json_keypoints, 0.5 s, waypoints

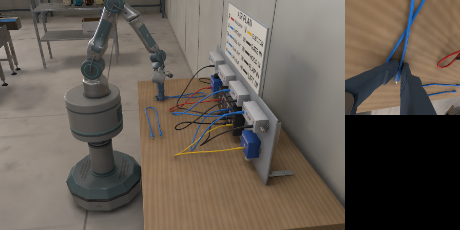R 439 -110 811, 7 -37 -93, 18 -91 38, 11. Base. Camera 487 -1783 1663, 1 87 -50, 100 -1 -1
{"arm": {"points": [429.6, -65.8, 922.2, 435.8, -96.1, 805.2, 441.3, -124.4, 817.0]}, "base": [0.0, 0.0, 0.000]}

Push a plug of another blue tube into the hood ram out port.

{"arm": {"points": [429.7, -65.1, 917.8, 437.1, -98.8, 802.2, 441.5, -121.6, 811.8]}, "base": [0.2, 0.0, 0.000]}
